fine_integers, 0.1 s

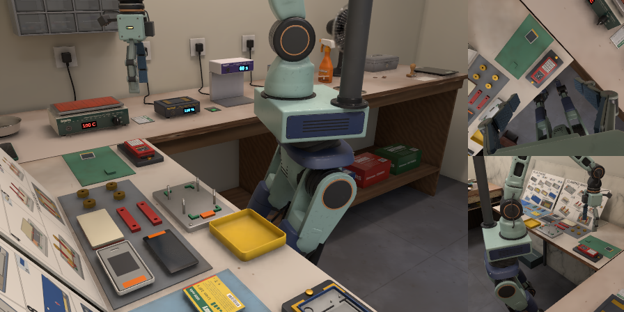R 425 -86 201, 0 0 -100, -15 -99 0, 126. Base. Camera 374 976 414, -18 -91 -38, -98 20 0
42527,-8591,20136,-31329,2322,-8,12646,0,0,0

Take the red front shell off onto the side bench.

42809,-8500,18283,-30871,5823,1,9199,-1,11,0
